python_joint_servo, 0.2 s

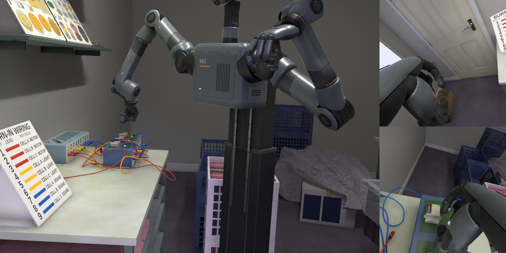R joints 0 135 -67 117 -104 43 -5, 142 -627 989, 23 -26 -94, -85 -51 -7, 11, tips 17 27 108, 26 65 109, 6 44 75, -13 40 67. L joints -7 56 56 136 81 -99 13, 392 440 1297, 20 -2 -98, -97 11 -20, 10, tips 18 -28 107, 26 -65 109, 6 -44 75, -13 -40 67. Torso joints 769. Base. Camera 1235 1110 1307, -66 -74 -16, -75 66 4
right.servo_j([-0.006, 2.353, -1.173, 2.049, -1.814, 0.745, -0.083])
right.gripper.move(0.011)
right.move_thumb(0.017, 0.027, 0.108)
right.move_index(0.026, 0.065, 0.109)
right.move_middle(0.006, 0.044, 0.075)
right.move_ring(-0.013, 0.040, 0.067)
left.servo_j([-0.124, 0.986, 0.982, 2.379, 1.410, -1.726, 0.220])
left.gripper.move(0.010)
left.move_thumb(0.018, -0.028, 0.107)
left.move_index(0.026, -0.065, 0.109)
left.move_middle(0.006, -0.044, 0.075)
left.move_ring(-0.013, -0.040, 0.067)
torso.move(0.769)
base.move(0.000, 0.000, 0.000)

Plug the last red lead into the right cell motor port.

right.servo_j([0.010, 2.272, -1.116, 1.918, -1.749, 0.807, -0.186])
right.move_thumb(0.017, 0.028, 0.108)
left.servo_j([-0.124, 0.987, 0.980, 2.378, 1.409, -1.726, 0.220])
left.move_thumb(0.017, -0.028, 0.107)
left.move_index(0.025, -0.065, 0.108)
left.move_middle(0.006, -0.044, 0.074)
left.move_ring(-0.013, -0.040, 0.066)
